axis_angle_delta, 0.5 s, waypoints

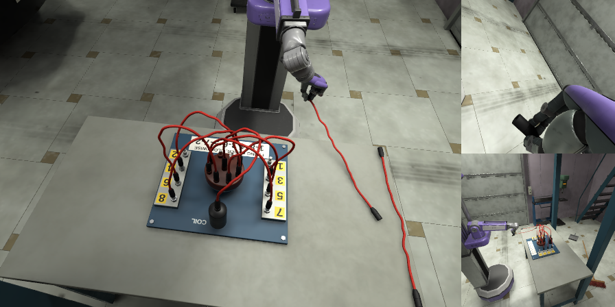R 460 157 93, 8 5 -100, -53 85 0, 8, tips 18 36 123, 25 60 122, 10 57 123, -8 29 64, -17 31 56. Base. Camera 1277 -67 823, -57 -5 -82, -12 99 2

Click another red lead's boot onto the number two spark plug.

position: 0.4 -13.4 1.3; rotation: 0.16 -0.20 0.97 13.1; gripper: 0.0; thumb: 0.3 3.6 -1.9; index: -0.4 -1.7 -0.6; middle: -0.5 -1.6 -0.9; ring: 0.0 0.0 -0.1; little: 0.0 0.0 0.1
base: 0.0 0.0 0.0
